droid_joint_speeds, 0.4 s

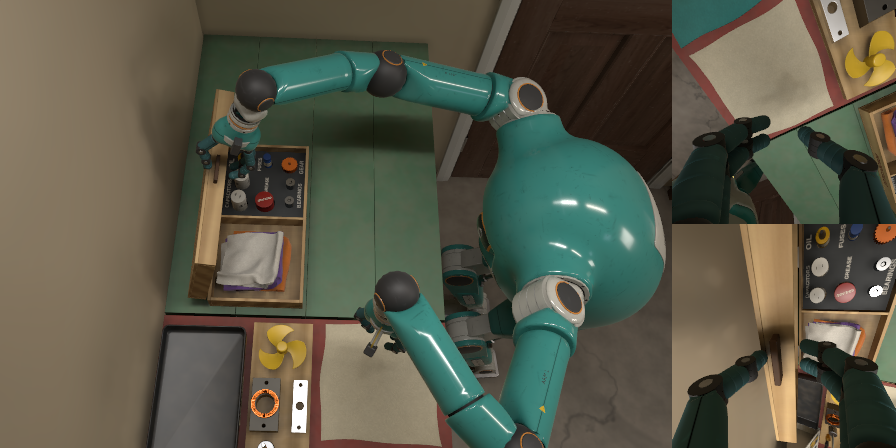R joints 139 34 -67 37 84 -92 -145, 729 -59 1025, 36 11 -93, -93 2 -36, 35, tips 0 -27 146, 12 25 147, -12 25 147. L joints 150 95 -95 125 -64 93 29, 403 260 934, 0 1 -100, 86 -51 0, 30, tips 0 24 145, 12 -23 146, -12 -23 147. Torso joints 310. Base. Camera 539 601 2126, -3 -44 -90, -100 0 4

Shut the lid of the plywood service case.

[0.11, -0.25, -0.01, -0.57, 0.02, -0.08, -0.29, 0.74, 0.000, 0.005, 0.000, 0.000, 0.000, 0.000, 0.000, 0.000, 0.000, 0.00, 0.00, 0.00, 0.00, 0.00, 0.00, 0.00, 0.76, 0.000, 0.000, 0.000, 0.000, 0.000, 0.000, 0.000, 0.000, 0.000, 0.000, 0.000, 0.000, 0.000]
